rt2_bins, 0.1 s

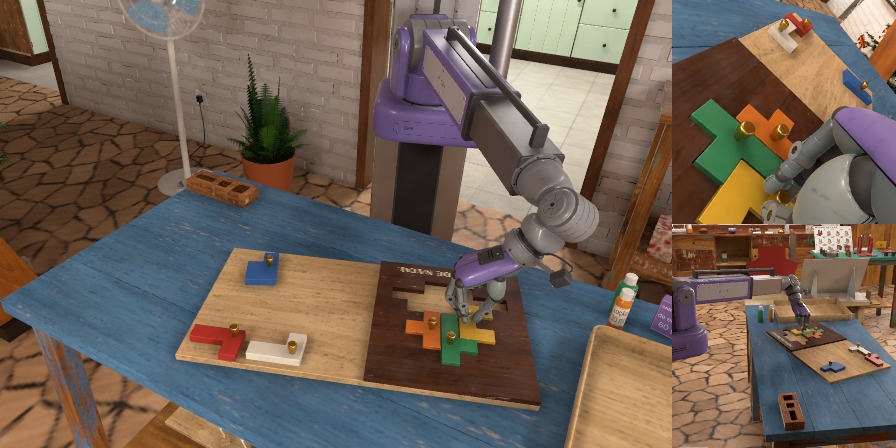R 676 96 44, -3 -1 -100, 5 -100 1, 6, tips 15 36 122, 23 53 121, 6 59 123, -8 29 65, -17 31 57. Camera 1398 -34 661, -83 -11 -54, -15 99 3

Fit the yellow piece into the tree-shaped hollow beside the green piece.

0 128 128 129 128 128 128 239 129 122 130 128 129 128 128 133 130 128 128 128 128 128 128
